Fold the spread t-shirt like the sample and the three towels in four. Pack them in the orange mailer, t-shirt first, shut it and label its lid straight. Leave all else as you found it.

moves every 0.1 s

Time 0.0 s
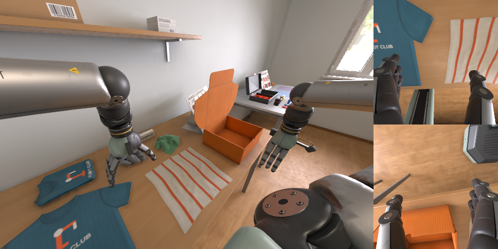C531 R603606354500600501420501439126t500425645i523574647m500574647r477574647e616512283 L454589325500600500580500561126t500576645i523426647m500426647r477426647e421504256 E463531

R500499499 L500499498
E509503
E532510
E565520
E597530
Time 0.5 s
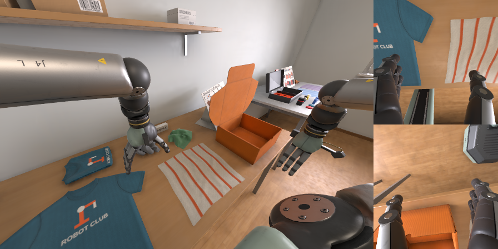C533 R617605341500600501414501449126t500425645i523574647m500574647r477574647e621511270 L465588330500600499586500551126t500576645i523426647m500426647r477426647e425503266 E469533

E623538
R499499498 E636542
E635542
E621537
E594529
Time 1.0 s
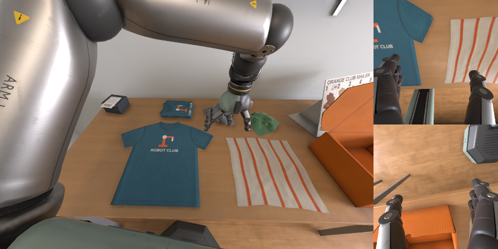C546 R663600235501600500402501521126t500425645i523574647m500574647r477574647e618506179 L543583329499600500598500479126t500576645i523426647m500426647r477426647e471498309 E512546

E558518
hold
hold
hold
hold
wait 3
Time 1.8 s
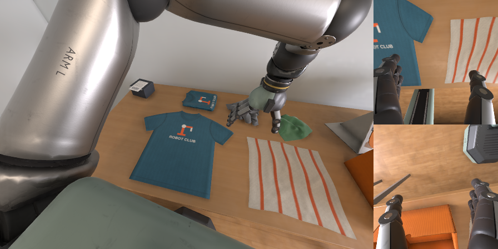C549 R662599211501600500406501535126t500425645i523574647m500574647r477574647e609506163 L557582322499600500594500465126t500576645i523426647m500426647r477426647e482497313 E520549

R499496499 L499497500
R499492499e501494501 L499493500e502494499
R499487500e502488501 L498487499e502488500
R499482500e502483501 L498482499e502483500
R498478499e501481501 L498479499e502481499
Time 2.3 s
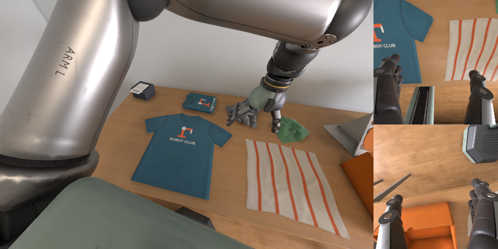C549 R662599212501600500406501535126t500425645i523574647m500574647r477574647e609507163 L557582322499600500594500465126t500576645i523426647m500426647r477426647e482498313 E520549

R498474499e500479501 L499475499e502478497
R499475499e501479501 L499475499e502479498
R499477499e501479502 L499476499e502479499
R499478500e501479502 L499478500e502480499
R499480500e502481501 L498481500e502481500
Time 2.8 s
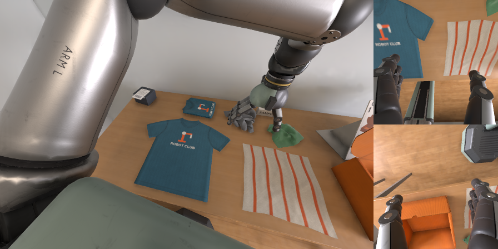C549 R662598212501600500406501535126t500425645i523574647m500574647r477574647e608506163 L557580322499600500594500465126t500576645i523426647m500426647r477426647e482497312 E520549

R499479500e502481501 L498480499e502481500
R498478499e501480501 L499478499e502480499
R498479499e501480501 L499479499e502480499
R499479499e502481501 L498480499e502480499
R499479500e502481501 L498480499e502481500
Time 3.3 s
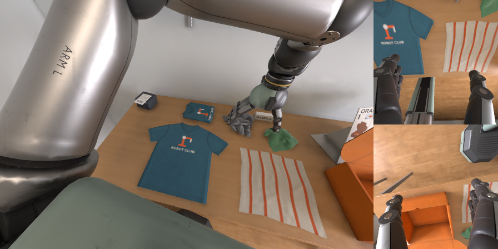C549 R662598211501600500406501535126t500425645i523574647m500574647r477574647e608505163 L557580322499600500594500465126t500576645i523426647m500426647r477426647e482496312 E520549

R499479500e502480501 L498479500e502481500
R498479499e501480501 L499479500e502480499
R498478499e501480501 L499478499e502480499
R498478499e502480501 L498479499e502480499
R499480499e502481501 L498480499e502481500
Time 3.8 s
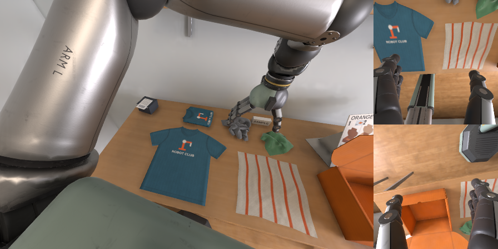C549 R662598211501600500406501535126t500425645i523574647m500574647r477574647e608506163 L557580322499600500594500465126t500576645i523426647m500426647r477426647e482498312 E520549

R499480500e502481501 L498479499e502481500
R499479500e502480501 L499479499e502481499
R498479499e502480501 L499480499e502480499
R498479499e502480501 L498480499e502480500
R498481499e503481501 L498482499e502481501
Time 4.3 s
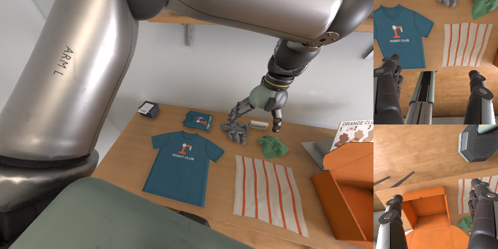C549 R662598211501600500406501535126t500425645i523574647m500574647r477574647e608505163 L557581322499600500594500465126t500576645i523426647m500426647r477426647e482497312 E520549

R498486499e503485501 L498487499e502485501
R499492500e503491501 L498492500e502492500
hold
hold
R498498499
hold
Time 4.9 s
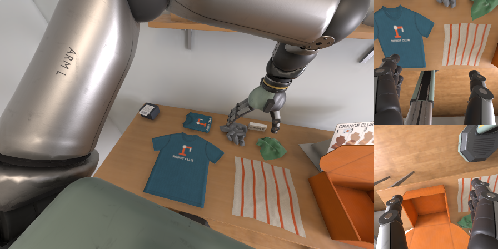C549 R662600212501600500406501535126t500425645i523574647m500574647r477574647e609506163 L557582322499600500594500465126t500576645i523426647m500426647r477426647e482497313 E520549

hold
E496502
E480513
E459527
E448535
E457529
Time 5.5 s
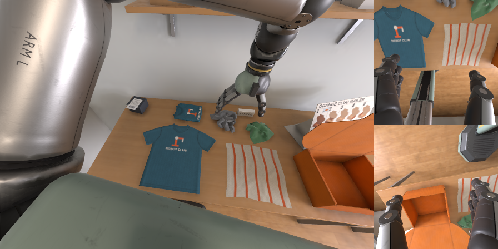C554 R663598234501600500402501522126t500425645i523574647m500574647r477574647e617504179 L544581330499600500598500478126t500576645i523426647m500426647r477426647e471496311 E512554

hold
hold
hold
hold
hold
hold
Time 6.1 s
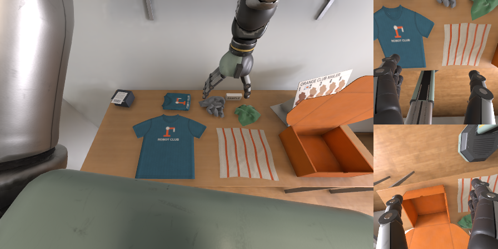C557 R662597250501600500401501513126t500425645i523574647m500574647r477574647e621503191 L536579335499600500599500487126t500576645i523426647m500426647r477426647e464495309 E507557

L494503503t500499500i500501500m500501500r500501500
L489509508500499500500t500496502i500502501m500502501r500502501
L483514513500498500500t500487504i500507502m500507502r500507502
L480517517500498500500t500497500i500503500m500503500r500503500
L478521519500497499500t500498498i500503499m500503499r500503499
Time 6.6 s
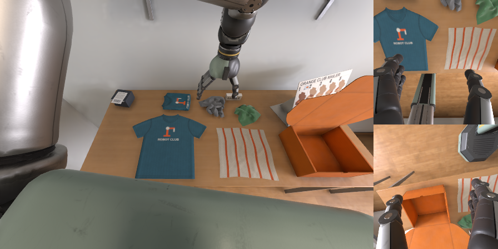C557 R662597250501600500401501513126t500425645i523574647m500574647r477574647e621503191 L529586342499600499599500490120t500568647i523431648m500431648r477431648e460497312 E507557

L476524521501497499500t500501498i500502499m500502499r500502499
L476524520501497500500t500499498i500503499m500503499r500503499
L477524519500497500500t500497500i500504500m500504500r500504500
L478525519500497500500t500497500i500504500m500504500r500504500
L479526519501497500500t500497500i500505500m500505500r500505500
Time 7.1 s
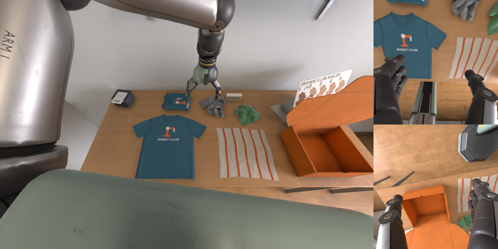C557 R662597250501600500401501513126t500425645i523574647m500574647r477574647e621503191 L517601353500600500600500496113t500567645i523436647m500436647r477436647e452505319 E507557

L480526518501497500500t500497500
L480526517t500497500i500504500m500504500r500504500
L480527516500498500500t500497500i500504500m500504500r500504500
L482526515500497500500t500496500i500504500m500504500r500504500
L483526515i500504500m500504500r500504500
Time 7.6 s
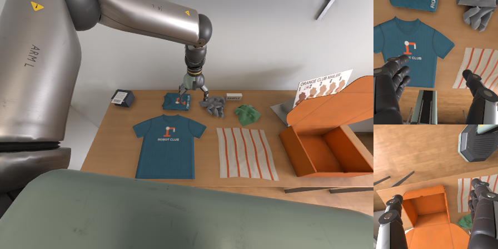C557 R662597250501600500401501513126t500425645i523574647m500574647r477574647e621503190 L507616363500600500600500500102t500562646i523442647m500442647r477442647e448514324 E507557

L484528514t500495500i500505500m500505500r500505500
L485528513i500505500m500505500r500505500
L484528512t500496499i500505500m500505500r500505500
L485529513t500496499i500505500m500505500r500505500
L485530513t500496500i500505500m500505500r500505500e497527508
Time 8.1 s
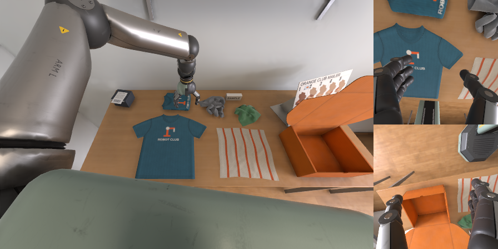C557 R662597250501600500401501513126t500425645i523574647m500574647r477574647e621503190 L500630370500600499600500500091t500557645i523448647m500448647r477448647e446524328 E507557

L486530511t500493500i500505500m500505500r500505500
L486531511t500495500i500505500m500505500r500505500
L488531510t500493500i500505500m500505500r500505500e499528505
L488530509t500496500i500505500m500505500r500505500e500529504
L489528508t500497500i500504500m500504500r500504500e501525503
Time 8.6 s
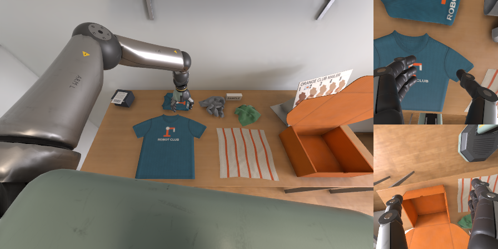C557 R662597250501600500401501513126t500425645i523574647m500574647r477574647e621503190 L493649377500600499600500500076t500550645i523456647m500456647r477456647e445539331 E507557

L491525507t500497500i500504500m500504500r500504500e501523503
L493520505t500496500
L495514503t500496500
L497506501t500496500
Lt500496500
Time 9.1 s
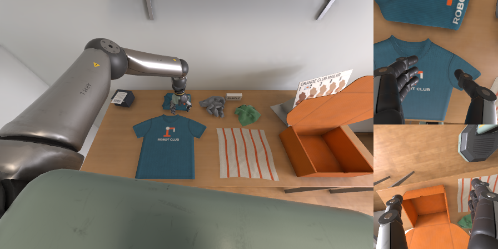C557 R662597249501600500401501513126t500425645i523574647m500574647r477574647e621503190 L491657379500600500600500500070t500546645i523459647m500459647r477459647e446547331 E507557

Lt500496500i500503500m500503500r500503500
L499499499t500499500i500501500m500501500r500501500
Lt500499500i500499500m500499500r500499500
Li500499500m500499500r500499500
hold
L498499498
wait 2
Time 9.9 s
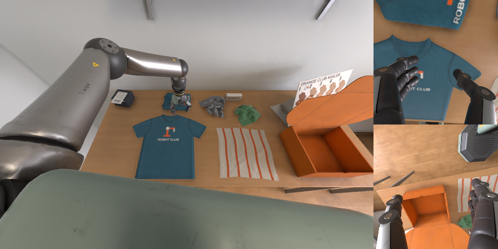C557 R662597250501600500401501513126t500425645i523574647m500574647r477574647e621503190 L490657379500600500600500500066t500543645i523459647m500459647r477459647e445547331 E507557

hold
hold
R498501500
R497504501500501501500 L499499499
R495507503501501502500
R493510505501501502500
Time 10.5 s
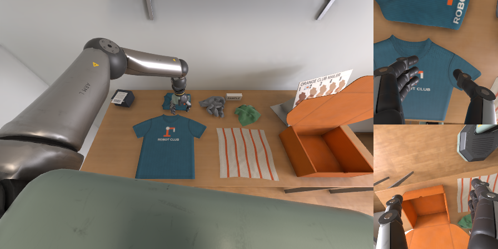C557 R662599250499600501401499514126t500425645i523574647m500574647r477574647e623504191 L490657379500600500600500500066t500543645i523459647m500459647r477459647e445547331 E507557

R491513507501502503500e511513504
R489517510501502504500e514516506
R487520512500502505500e516518509
R484522513500503505500e516520509
R482523515501503505500e515522508
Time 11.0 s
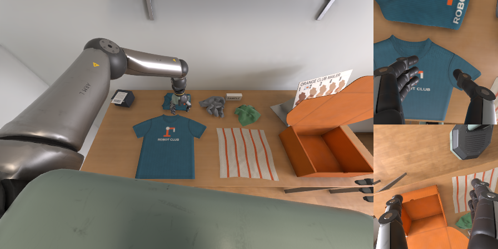C557 R656609257491600501402491518126t500425645i523574647m500574647r477574647e629512193 L490657379500600500600500500066t500543645i523459647m500459647r477459647e445547331 E507557

R478525518501503506500e516523512
R475527520500503507500e518526516
R472528522499503507500e519530518
R469528524499503507500e517529519
R465529526499502508500e517532523
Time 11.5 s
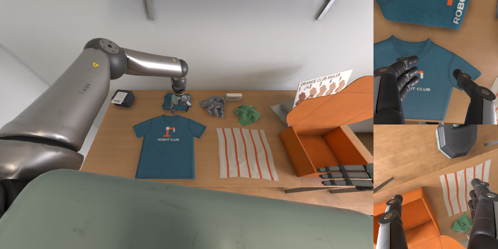C557 R642625269479598502405479524126t500425645i523574647m500574647r477574647e638526201 L490657379500600500600500500066t500543645i523459647m500459647r477459647e445547331 E507557

R462527527499502508500e515532526
R458526528499502507500e513533529
R453525528498501507500e512535532
R450522529498501507500e509534536
R448520528497500507500e507533539
